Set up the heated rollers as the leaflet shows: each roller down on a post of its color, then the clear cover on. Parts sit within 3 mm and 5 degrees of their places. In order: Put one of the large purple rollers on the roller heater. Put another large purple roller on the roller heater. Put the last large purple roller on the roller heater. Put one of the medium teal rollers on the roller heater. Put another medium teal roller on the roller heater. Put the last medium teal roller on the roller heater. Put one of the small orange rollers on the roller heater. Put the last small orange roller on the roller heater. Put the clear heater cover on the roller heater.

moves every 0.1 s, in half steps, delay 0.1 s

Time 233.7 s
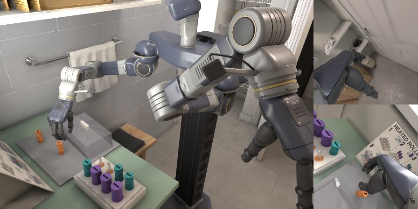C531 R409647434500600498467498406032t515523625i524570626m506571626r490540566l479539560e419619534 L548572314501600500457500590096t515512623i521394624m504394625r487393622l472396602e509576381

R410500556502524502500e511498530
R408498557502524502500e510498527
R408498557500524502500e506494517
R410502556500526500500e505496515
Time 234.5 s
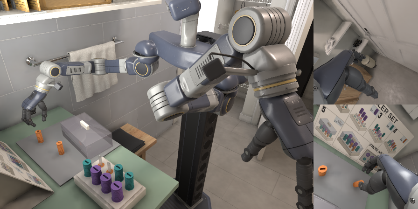C531 R369652458501600500435500424032t515523625i524570626m506571626r490540566l479539560e423618544 L548572314501600500457500590096t515512623i521394624m504394625r487393622l472396602e509576381

R477552515
R493534506
R502514502
hold
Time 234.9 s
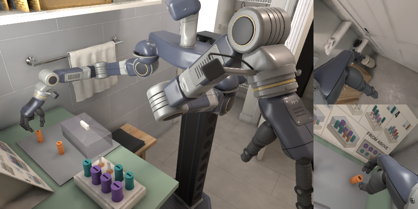C531 R363662462501600500431501428032t515523625i524570626m506571626r490540566l479539560e425624544 L548572314501600500457500590096t515512623i521394624m504394625r487393622l472396602e509576381

hold
hold
R502500500
hold
hold
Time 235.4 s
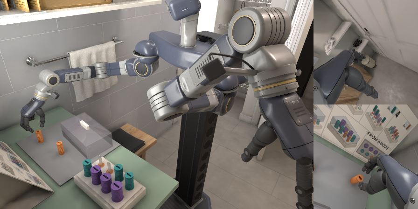C531 R364662461500600500431500428032t515523625i524570626m506571626r490540566l479539560e425624544 L548572314501600500457500590096t515512623i521394624m504394625r487393622l472396602e509576381

R504498499
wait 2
R502500500
hold
R502510502
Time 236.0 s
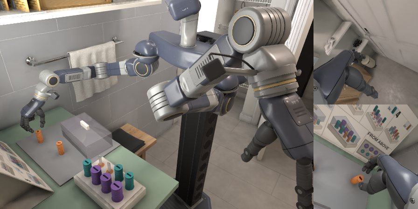C531 R364662461500600500431500428032t515523625i524570626m506571626r490540566l479539560e425624544 L548572314501600500457500590096t515512623i521394624m504394625r487393622l472396602e509576381

R502528502500502500500
R502536502t500506500i500494500m500494500
R502530500
R502518502t500506500i500493500m500494500
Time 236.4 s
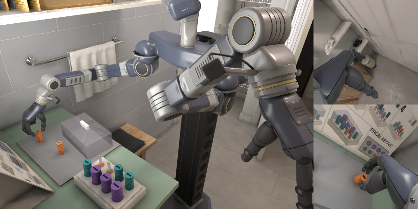C531 R364668461500600500430501429027t515526625i524567626m506568626r490540566l479539560e426627544 L548572314501600500457500590096t515512623i521394624m504394625r487393622l472396602e509576381

R502506502t500505499i500496499m500497499l500500499
Rt501518494i499491497m500492496r500500498l500500498
R502500500t503530488i498485495m499486494r500500497l501500497
Rt504531487i497484494m499486494r500500497
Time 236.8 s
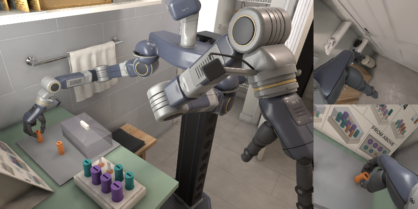C531 R364670461500600500430500429017t515531624i524563625m507563625r490540565l478539559e426628544 L548572314501600500457500590096t515512623i521394624m504394625r487393622l472396602e509576381

Rt504529488m499486494r500500497l501501497
Rt503527489r500500497
Rt503524491i498486495m500488495r500500497l500500498
Rt503521492i498488496m500490496r500500497l500500498
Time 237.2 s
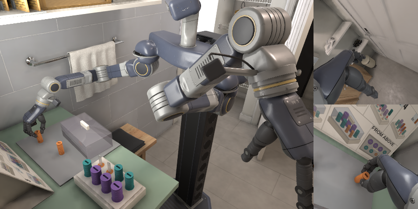C531 R364670461500600500430500429015t515532624i523562625m506562625r490540562l479540556e426629544 L548572314501600500457500590096t515512623i521394624m504394625r487393622l472396602e509576381

Rt502518494i499490497m500492497l500500498
R502498502t502516495i498491497m500493497r500501497l500501498
Rt502514496m500493498l500501498
Rt501513496i498492497m500494498r500501498l500501498
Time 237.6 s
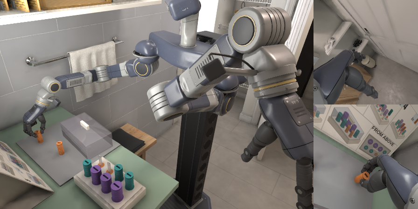C531 R364670461500600500430500429016t515532624i524563625m506563625r490540558l478541553e426629544 L548572314501600500457500590096t515512623i521394624m504394625r487393622l472396602e509576381

Rt501512496m500495498r500501498
Ri499493498l500501499
Rt501514496i499492498m500494498r500501499
R502492502t502521493i499489497m500491497r499502499e496490501
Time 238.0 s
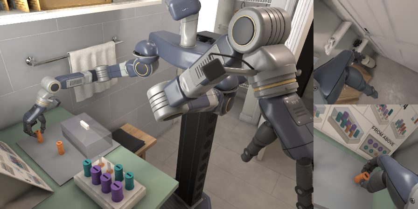C531 R364670461500600500430500429017t515531624i524563625m506563625r490541556l478542551e426629544 L548572314501600500457500590096t515512623i521394624m504394625r487393622l472396602e509576381

R502470502t502522492i498488496m500490496e492480502
R500442502i498487496e490470500
R502414500498494500500t502519493i498489496m499491496e485460497
R506398499498488500500t502518494e483452496
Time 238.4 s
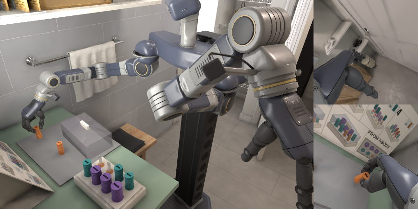C531 R364661461500600500430500428016t515532624i524562625m506563625r490543556l478542551e425625544 L548572314501600500457500590096t515512623i521394624m504394625r487393622l472396602e509576381

R521400491500486500500t502516495i498490497m500492497e484452493
R539410481500486500500e489458494
R563434468500486500500i498491497m500493497e490468492
R583460457500486500500t501515495e495484495
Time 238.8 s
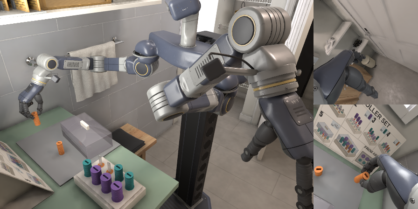C531 R370641458500600499438499421016t515531624i524562625m506562625r490543556l478542551e422615544 L548572314501600500457500590096t515512623i521394624m504394625r487393622l472396602e509576381

R594480453500486500500t501514496i498491497m500494497e493492487
R596492450500486500500m500494498e493498485
R596498450500486500500t502515496e491502477
R596498450498486498500e491500475
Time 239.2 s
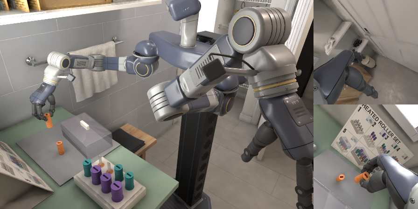C531 R390637447499600500447499415016t515531624i524562625m506562625r490543556l478542551e421612542 L548572314501600500457500590096t515512623i521394624m504394625r487393622l472396602e509576381

R596498450498486498500e488494474
R596500450500484500500
R596500450500484500500t501513496i499492498
R596498452500486500500t501512497i499493498m500495498
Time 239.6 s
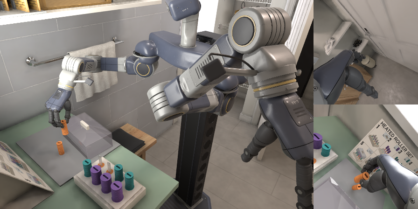C531 R411637436499600499457499409016t515531624i524562625m506562625r490543556l478542551e418611536 L548572314501600500457500590096t515512623i521394624m504394625r487393622l472396602e509576382

R596498452500486498500e485488442
R596500450498486498500t501511497m500496498e487486439
R596504450498486500500t501510497i498494498e489490433
R593512455498486500500t501509498m500497499e494498428
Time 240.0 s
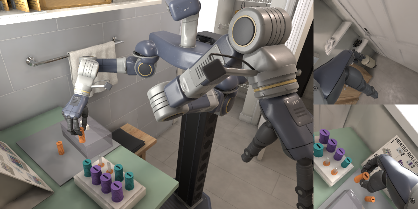C531 R432637425500600498467498406017t515531624i524562625m506563625r490543556l478542551e415609524 L548572314501600500457500590096t515512623i521394624m504394625r487393622l472396602e509576381

R578524463500488500500e497504439
R557532471500492498500t501511497i499493498m500496499e500510455
R532526485e503512475
R512520497
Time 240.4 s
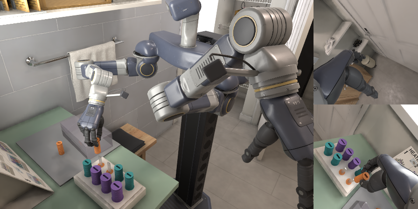C531 R447643416500600498475498403017t515530624i524562625m506563625r490543556l478542551e414609510 L548572313501600500457500590096t515512623i521394624m504394625r487393622l472396602e509576381

Rt501510497i499494498
R501502504
Rt501509497
Rt501510497
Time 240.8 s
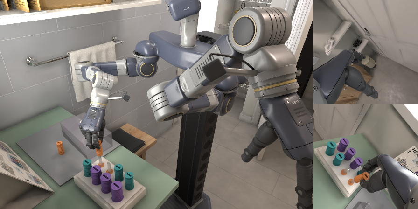C531 R448645416500600498475498403017t515531624i524562625m506563625r490543556l478542551e415611509 L548572314501600500457500590096t515512623i521394624m504394625r487393622l472396602e509576382

Rt502513496i498492498m500495498
R500502502500502502500t502516495i498491497m500493497
R500506502t502518495i498490497
R502506502t502517495
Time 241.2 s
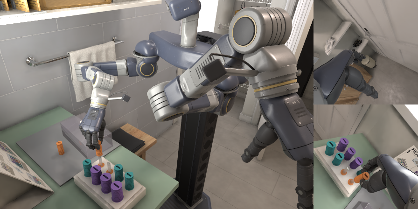C531 R447645416500600498474498404016t515531624i524562625m506562625r490543556l478542551e415611509 L548572314501600500457500590096t515512623i521394624m504394625r487393622l472396602e509576381

R502506502
R502508502
R500508502t502515496i499491497m500494498
R500508502t502514496
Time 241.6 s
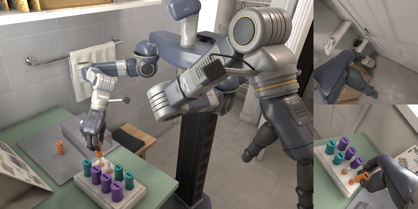C531 R448647416500600498474498404016t515531624i524562625m506562625r490543556l478542551e415612509 L548572314501600500457500590096t515512623i521394624m504394625r487393622l472396602e509576381

R500508502t501513496i499492497m500495498
Rt501512497i498493498
Rt501511497m500496498
hold
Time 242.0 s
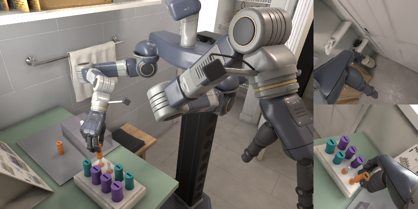C531 R447649416500600498474498404017t515531624i524562625m506562625r490543556l478542551e415613509 L548572314501600500457500590096t515512623i521394624m504394625r487393622l472396602e509576381

hold
R503508503
R503520503
R500528502
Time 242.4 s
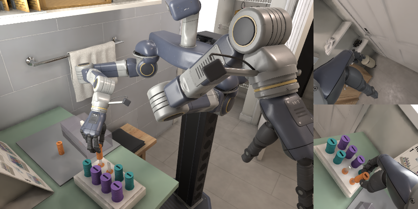C531 R448650416500600498474498404017t515531624i524562626m506563625r490543556l478542551e415613510 L548572314501600500457500590096t515512623i521394624m504394625r487393622l472396602e509576381

R500534502
R500534502
R500528502
R500520502e501506504
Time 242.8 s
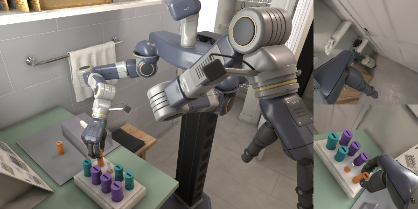C531 R448657416500600498474498404017t515531624i524562626m506563625r490543556l478542551e416618511 L548572314501600500457500590096t515512623i521394624m504394625r487393622l472396602e509576381

R500512502t501509498i499494498m500496499
Rt500503499i500498499m500499499
R502502502t500499500i500501500m500501500
Rt500498500i500502500m500502500
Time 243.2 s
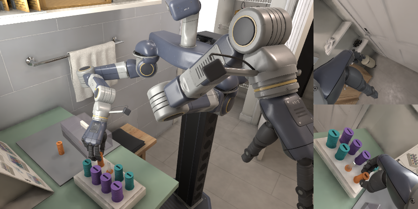C531 R447660416500600498474498404018t515530624i524563625m506563625r490543556l478542551e416619511 L548572314501600500457500590096t515512623i521394624m504394625r487393622l472396602e509576381

R502500502500498500500t500497500i500504500m500503500
Rt500496500i500504500m500504500
hold
Ri500502500r500498504l501498503
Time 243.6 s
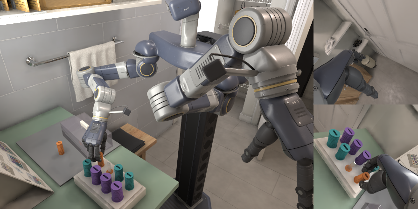C531 R448660416500600498475498403026t515526624i524567625m506567625r490543556l478542551e416619511 L548572314501600500457500590096t515512623i521394624m504394625r487393622l472396602e509576381

Rr500499504l500499503
Rr500498507l500499504
Rr500500504l500499502
Rr500500504l501498504
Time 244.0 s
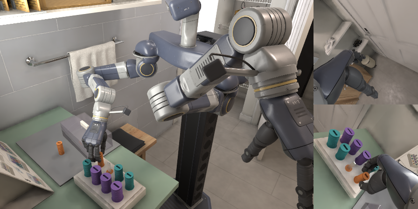C531 R448660416500600498475498403028t515525624i524568625m506568625r490541561l478541555e416619511 L548572314501600500457500590096t515512623i521394624m504394625r487393622l472396602e509576381

Rr500500502
R501494504r500500502l501499503
R501474504
R497452505r500500501
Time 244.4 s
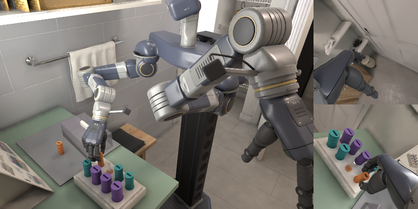C531 R447659416500600498474498403028t515525624i524568625m506568625r490541565l479539558e416619511 L548572314501600500457500590096t515512623i521394624m504394625r487393622l472396602e509576381

R474444514500498500500r500499501
R449452528500494500500t500498500i500502500m500503500l500500501
R425470539500490500500e502486567
R412486546500486500500
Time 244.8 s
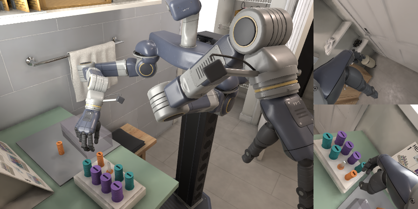C531 R440648420500600498478498403030t515524624i524569625m506569625r490540566l479539559e415614516 L549572313501600500457500590096t515512623i521394624m504394625r487393622l472396602e509576381

R406494549502486500500
R406498549502486500500
R408502547500486500500e514510546
R410506546500486500500
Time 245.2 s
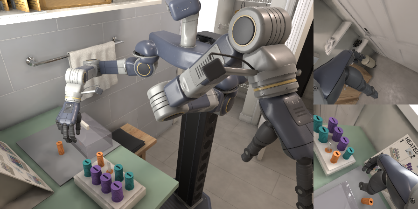C531 R419647431500600499488499401032t514523624i524570625m506571625r490540566l478539560e418616531 L548572314501600500457500590096t515512623i521394624m504394625r487393622l472396602e509576381

R412518546502486502500
R417534543502486502500
R437548532500488502500
R462558523500492502500e509528502
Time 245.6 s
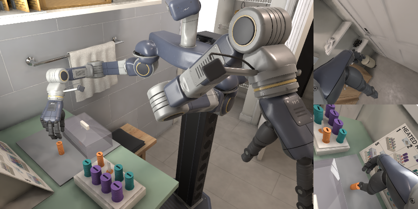C531 R400653440500600500498500400032t514523624i524570625m506571625r490540566l478539560e420620537 L548572314501600500457500590096t515512623i521394624m504394625r487393622l472396602e509576381

R484546512e506518501
R497526503500498500500
R502512500
hold
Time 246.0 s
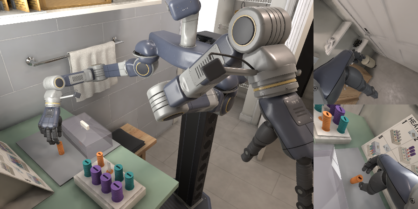C531 R396662442500600500502500400032t514523624i524570625m506571625r490540566l478539560e422625538 L548572314501600500457500590096t515512623i521394624m504394625r487393622l472396602e509576381

hold
R502498502
R502502502
R502518502
R500534502t501505500i500496500m500497500
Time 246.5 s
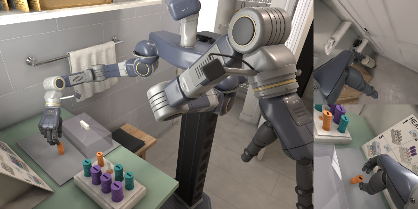C531 R396662442500600500502500400032t514523624i524570625m506571625r490540566l478539560e422625538 L548572314501600500457500590096t515512623i521394624m504394625r487393622l472396602e509576381

R500536502t501506500i500495500m500496500
R502526502i500495500m500496500
R502512502t500505500i500495500m500496500
Ri500496500m500496500
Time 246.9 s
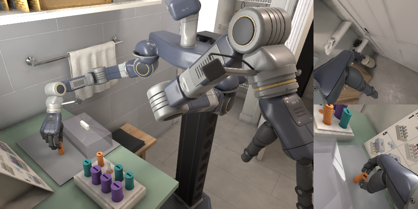C531 R396669442500600500502500400023t515528624i524566625m506567625r490540566l478539560e424629538 L548572314501600500457500590096t515512623i521394624m504394625r487393622l472396602e509576381

Rm500496500
Rt501515495i499492497m500495497r500500499l501501499
Rt503529488i497486495m499489495r500500497l501500497
Rt504531486i497485494m499488494
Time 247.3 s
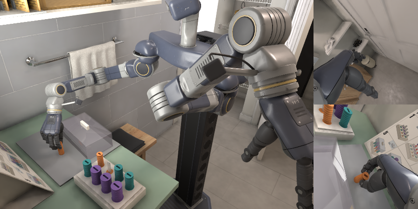C531 R396670442500600500502500400018t515530625i524563625m506563625r490540566l479539559e424630538 L548572314501600500457500590096t515512623i521394624m504394625r487393622l472396602e509576381

Rt504528488i497484494r500500497l501500497
R502500502500500502500t504526489m500487495r500500497l501501497
hold
Rt503524491i498484495m500489496r500500497l500500498
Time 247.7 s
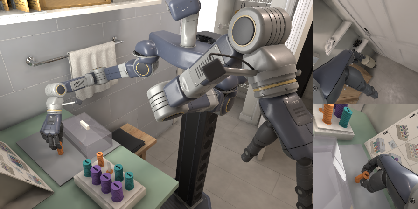C531 R396670442500600500502500400015t515533624i524563625m505563624r490540562l479539556e424630538 L548572314501600500457500590096t515512623i521394624m504394625r487393622l472396602e509576381

R502494502t502521492i498486495m500491496r500501497l500500498
R502470500t502519493i498487496m501492497l500500498e491480498
R500442500500502500500t502517494i498489496m501493497r500501498l500501498e485464497
R502416502500510498500t501515495i498489497m501493498r500501498e483454498
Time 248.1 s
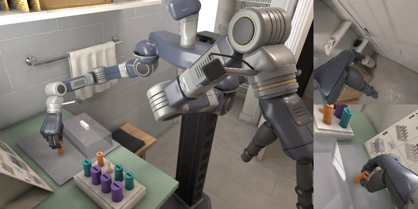C531 R396667442500600500501500400015t515533624i524563625m505563624r490541558l479540553e423628538 L548572314501600500457500590096t515512623i521394624m504394625r487393622l472396602e509576381

R506400499498516498500t501515495i498490497m500494498l500501499e486452503
R519400492498518498500r500501499l500501499e485446495
R539410481498520498500r500501499
R565434467498520498500
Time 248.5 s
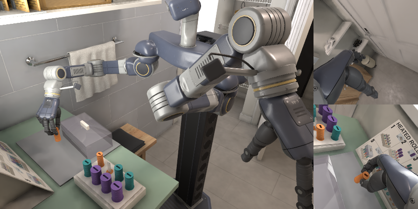C531 R397647441500600499491499400016t515532624i524563626m506563625r490542557l478541551e420617539 L548572314501600500457500590096t515512623i521394624m504394625r487393622l472396602e509576381

R583460457498520498500r499501499l500501500
R592480453498522498500e486468464
R596492450498522498500t502516495m500493497e484468456
R596498450498520498500e484468444
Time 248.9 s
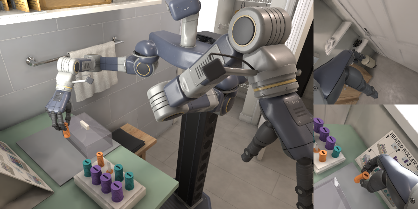C531 R414637432501600497475498403016t515532624i524563626m506563625r490543556l478542551e418609534 L548572314501600500457500590096t515512623i521394624m504394625r487393622l472396602e509576382

R596500452498520498500
R596500452498522498500
R596500450496522499500
R596504450496520499500e501476393
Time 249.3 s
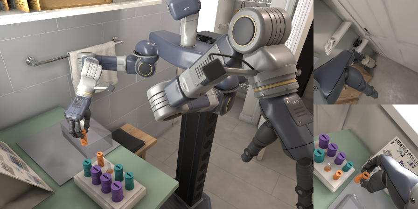C531 R435637421501600496460496408016t515532624i524563626m506563624r489543556l478542551e414602519 L548572314501600500457500590096t515512623i521394624m504394625r487393622l472396602e509576382

R592510453498520500500e510474387
R578522463498516500500
R558532473498510498500
R532530487500506498500
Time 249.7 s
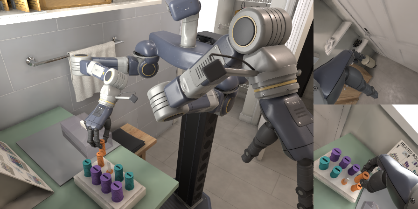C531 R454640410500600493448494415016t515532624i524563626m506563624r489543556l478542551e416598496 L549572313501600500457500590096t515512623i521394624m504394625r487393622l472396602e509576382

R510520498500502500500
hold
R501502504
hold
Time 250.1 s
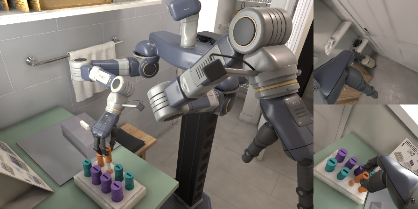C531 R458645408500600493446494416016t515532624i524563626m506563624r489543556l478542551e417601490 L548572314501600500457500590096t515512623i521394624m504394625r487393622l472396602e509576381

hold
R500502500500502500500t501511497i499492498m500496499
R498504500502504500500
R498506502
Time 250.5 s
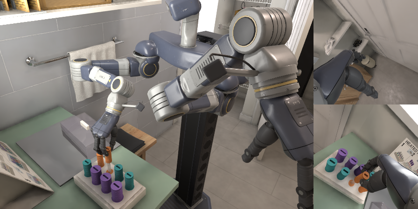C531 R458645408500600493445494416016t515532624i524563626m506563624r489543556l478542551e417601490 L548572314501600500457500590096t515512623i521394624m504394625r487393622l472396602e509576381

R501506504t501511497
R501508504t501510497
R500508502i498493498m500497499
R500508502t502509498
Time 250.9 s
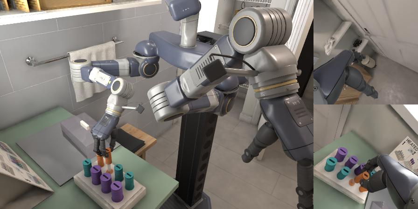C531 R458647408500600494444495417017t515531624i524563626m506563625r489543556l478542551e417602490 L548572314501600500457500590096t515512623i521394624m504394625r487393622l472396602e509576381

R500506502
R500504502t502511497
hold
hold
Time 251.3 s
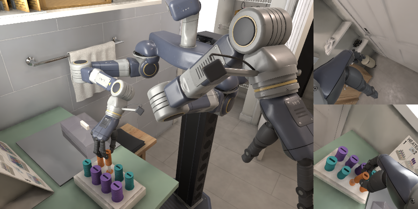C531 R458649408500600494444495417017t515531624i524563626m506563625r489543556l478542551e417603490 L548572314501600500457500590096t515512623i521394624m504394625r487393622l472396602e509576381

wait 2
R501498504
Re498494502
R501498504
hold
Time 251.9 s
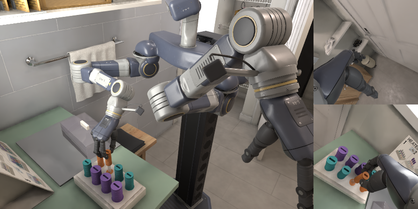C531 R458649408500600494444495417017t516531624i524563626m506563625r489543556l478542551e417602490 L548572314501600500457500590096t515512623i521394624m504394625r487393622l472396602e509576381

hold
hold
R500508502
R500520502
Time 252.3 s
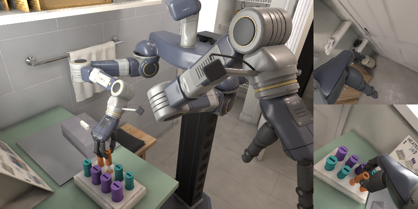C531 R458649408500600494444495417017t516531624i524563626m506563625r489543556l478542551e417602490 L548572314501600500457500590096t515512623i521394624m504394625r487393622l472396602e509576381

R500528502502500500500
R500532502
R500534502
R500530502e502512500
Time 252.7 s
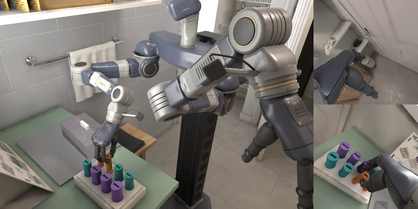C531 R458656408500600495444496417017t516531624i524563626m506563625r489543556l478542551e417605490 L548572314501600500457500590096t515512623i521394624m504394625r487393622l472396602e509576381

R501520504
R503512503t500508498i499494498
Rt500503499i500498499m500499499
Rt500499500i500501500m500501500
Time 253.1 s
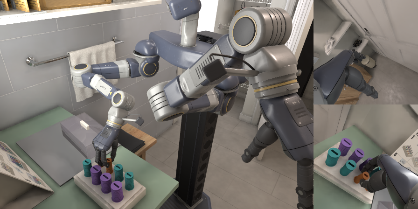C531 R458660408500600495444496417017t515531624i524563626m506563625r489543556l478542551e418608490 L548572314501600500457500590096t515512623i521394624m504394625r487393622l472396602e509576382

R500502502t500498500i500502500m500502500
Rt500497500i500503500m500503500
Rt500496500i500504500m500504500
R500498502m500504500
